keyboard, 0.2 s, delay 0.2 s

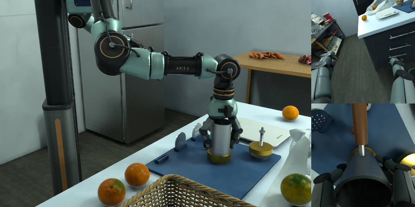R 192 446 917, -1 100 -1, 97 1 24, 52, tips 0 -36 145, 12 34 146, -12 33 146. L 58 396 1669, 76 44 -48, -64 36 -68, 126, tips 0 75 145, 12 -74 147, -12 -74 147. Base. Camera 510, 0 33 95, 100 1 0

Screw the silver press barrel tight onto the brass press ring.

R> a3 f1 s3 q24 x15
